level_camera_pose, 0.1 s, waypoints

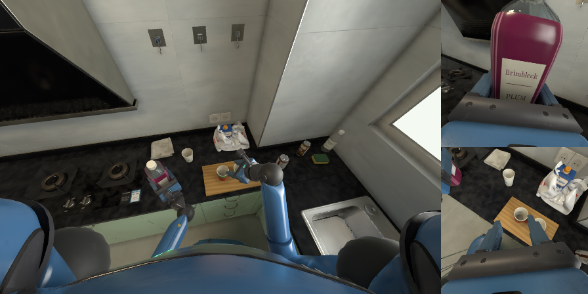R 60 593 330, -46 73 50, 60 -17 78, 54. L -295 637 320, -66 -18 73, 74 2 67, 73. Base. Head 2 53. Camera 915, 0 80 61, 100 0 0
R515648332454573550560483578054 L426659330434482573574502567073 B500500500 E500500

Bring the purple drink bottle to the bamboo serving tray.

R492650324464584541531469590054 L450674339458459581586510549071 E502499
